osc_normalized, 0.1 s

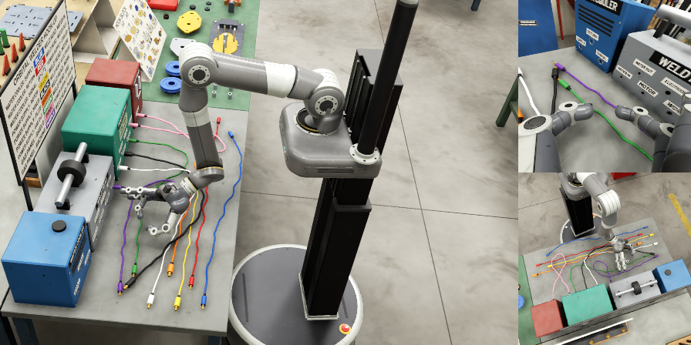R 601 139 76, 77 40 -49, 54 -82 18, 32, tips 0 -29 158, 30 125 157, 0 27 160, -30 124 157. Base. Camera 465 1417 1490, -13 -73 -67, -99 8 9

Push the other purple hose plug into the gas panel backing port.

[0.006, 0.144, -0.029, -0.034, 0.062, 0.065, 0.57, 0.000, 0.000, 0.000, 0.000, 0.000, 0.000, 0.000, 0.000, 0.000, 0.000, 0.000, 0.000, 0.000, 0.000, 0.000]
